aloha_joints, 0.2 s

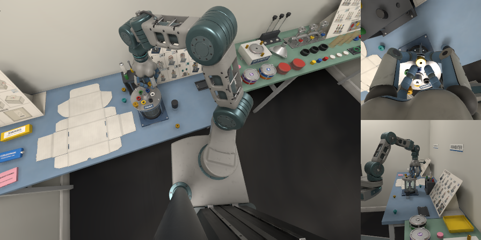R joints 17 -71 25 89 0 66 -160, 463 291 199, 0 0 -100, -83 -56 0, 32, tips 0 -26 157, 26 0 157, 0 26 158, -26 0 157. Torso joints 589. Base. Camera -1 160 757, 40 -2 -92, -6 -100 0
[0.295, -1.244, 0.430, 1.562, 0.007, 1.153, -2.788, 0.20, 0.000, -0.026, 0.157, 0.026, 0.000, 0.157, 0.000, 0.026, 0.158, -0.026, 0.000, 0.157, 0.589, 0.000, 0.000, 0.000]

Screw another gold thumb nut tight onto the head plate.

[0.295, -1.244, 0.430, 1.562, 0.007, 1.153, -2.789, 0.15, 0.000, -0.022, 0.157, 0.021, 0.000, 0.157, 0.000, 0.020, 0.158, -0.021, 0.000, 0.157, 0.589, 0.000, 0.000, 0.000]
